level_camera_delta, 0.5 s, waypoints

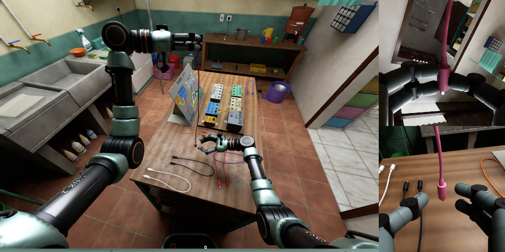R 68 636 434, -88 38 27, 31 3 95, 32, tips 0 -25 145, 12 24 147, -12 24 147. L 37 147 471, 98 9 17, -19 35 92, 8, tips 0 14 129, 12 -11 130, -12 -10 130. Base. Head 0 48. Camera 746, 0 74 67, 100 0 0

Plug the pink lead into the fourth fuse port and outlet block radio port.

R474509510499500497495t500502499i500496500m500498500 L500500500500500500492t500487493i500510495m500511493 B500500500
